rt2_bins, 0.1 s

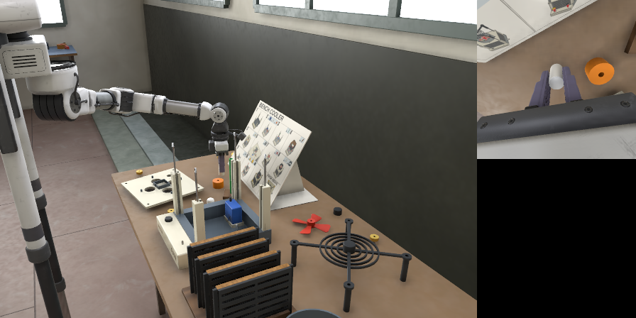R 782 133 45, 0 0 -100, -29 -96 0, 20. Base. Camera 231 -1260 725, 38 84 -40, 91 -42 -2

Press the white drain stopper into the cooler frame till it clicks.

0 124 119 141 128 128 128 233 128 128 128
